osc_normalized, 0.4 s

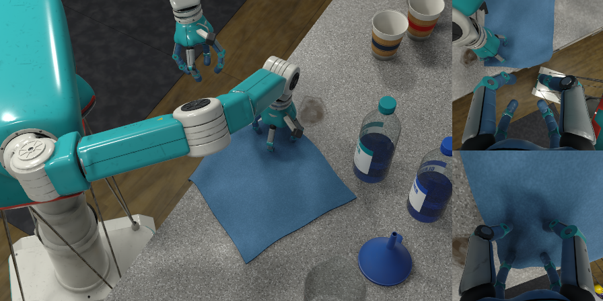R 561 -115 15, 1 -1 -100, -85 52 -1, 66, tips 0 -40 124, 40 0 123, 0 40 123, -40 0 124. L 403 -41 213, 11 -35 -93, -46 -85 27, 52, tips 0 33 123, 33 0 123, 0 -32 123, -32 0 123. Camera 213 -1125 1468, 12 56 -82, 97 -23 -1

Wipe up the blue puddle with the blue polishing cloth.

[0.006, -0.001, -0.001, 0.000, 0.000, 0.000, -0.06, 0.000, 0.002, -0.007, 0.000, 0.000, 0.000, 0.000, 0.000, 0.000, 0.000, 0.000, 0.000, 0.000, 0.000, 0.000, 0.000, 0.000, 0.000, 0.17, 0.000, 0.000, 0.000, 0.000, 0.000, 0.000, 0.000, 0.000, 0.000, 0.000, 0.000, 0.000]
